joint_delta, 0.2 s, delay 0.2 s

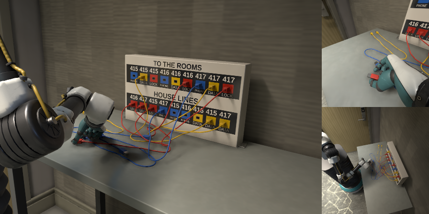R joints -19 30 116 54 -50 15, 360 -224 864, -1 59 -81, 100 2 0, 14, tips 15 27 124, 15 68 125, 6 43 74, -10 41 66, -21 40 59. Torso joints 438. Base. Camera -436 -649 1219, 95 16 -26, 18 -98 3

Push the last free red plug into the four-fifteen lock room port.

R493520496516514499501t498500500i499500500m500500500r500500499l500500500 B500500500
